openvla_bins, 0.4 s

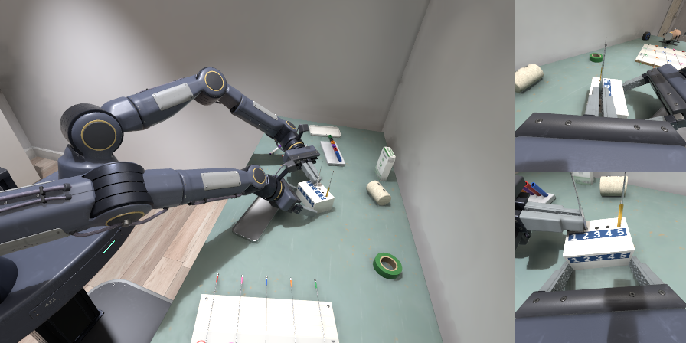R 143 92 797, 73 31 61, 37 56 -74, 100. L 184 23 806, 38 74 -55, -91 20 -36, 4. Camera 1355, 5 -81 -59

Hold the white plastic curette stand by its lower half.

128 128 128 128 128 128 211 127 128 128 128 126 127 47
